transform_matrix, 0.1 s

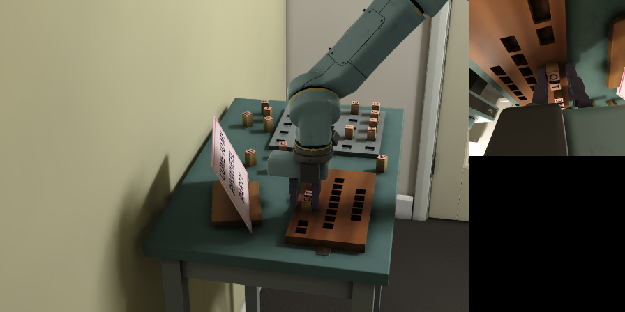R 565 239 857, 0 0 -100, 100 1 0, 27. Camera 405 1307 1516, 24 -85 -47, -97 -25 -4
matrix: -0.009 1.000 -0.003 0.565 1.000 0.009 0.000 0.239 0.000 -0.003 -1.000 0.857; gripper: 0.027

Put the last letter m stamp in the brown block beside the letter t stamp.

matrix: -0.009 1.000 -0.004 0.565 1.000 0.009 0.000 0.239 0.000 -0.004 -1.000 0.860
